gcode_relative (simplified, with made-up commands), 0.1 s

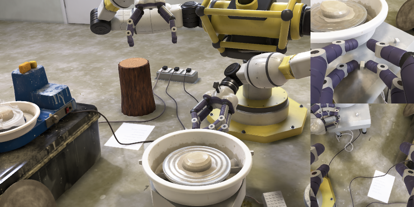R 600 -324 653, 46 26 -85, 50 -87 0, 180, tips 29 -103 234, 29 102 235, -29 102 235, -29 -102 235. L 811 17 339, 89 -11 -44, -12 -99 0, 19, tips 30 22 235, 29 -22 235, -29 -22 235, -29 22 235. Camera 2122 638 1189, -76 -49 -44, -51 86 -8

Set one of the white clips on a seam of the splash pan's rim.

T1 G91 G1 X0.0 Y0.0 Z0.0 A0.0 B0.0 C0.0 S180.0
T2 G91 G1 X0.0 Y0.0 Z0.0 A0.0 B0.0 C0.0 S12.5
T2 M100 (thumb) 0.0 -4.9 -0.1
T2 M100 (index) 0.0 4.8 -0.7
T2 M100 (middle) 0.0 5.3 -0.5
T2 M100 (ring) 0.0 -5.4 -0.1
